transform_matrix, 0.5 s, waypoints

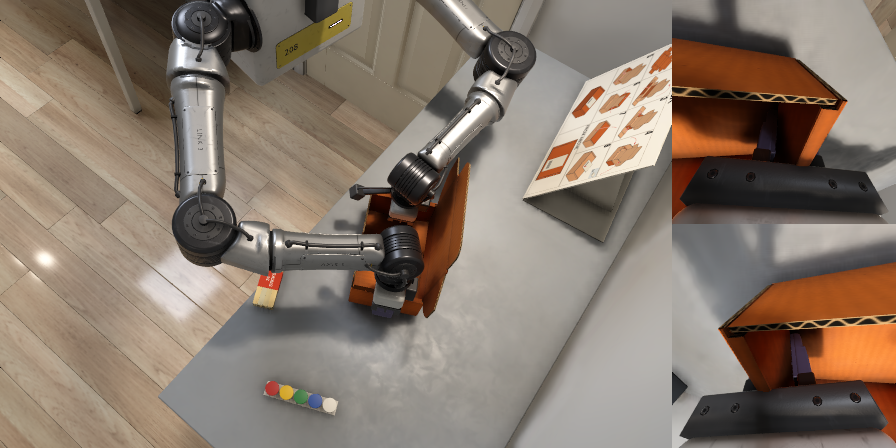R 588 -243 882, 11 -15 -98, -59 79 -19, 18. L 458 -68 883, -11 14 -98, -59 79 18, 18. Base. Camera 758 -595 1893, -32 35 -88, 66 75 6
right matrix: -0.803 -0.585 0.113 0.588 -0.596 0.788 -0.155 -0.243 0.002 -0.191 -0.981 0.882; gripper: 0.018
left matrix: -0.803 -0.586 -0.111 0.458 -0.596 0.790 0.142 -0.068 0.004 0.180 -0.984 0.883; gripper: 0.018
base: 0.000 0.000 0.000

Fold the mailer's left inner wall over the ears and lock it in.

right matrix: -0.943 -0.327 0.067 0.566 -0.333 0.923 -0.193 -0.257 0.002 -0.204 -0.979 0.881; gripper: 0.014
left matrix: -0.940 -0.334 -0.066 0.491 -0.341 0.922 0.182 -0.050 0.000 0.193 -0.981 0.883; gripper: 0.015
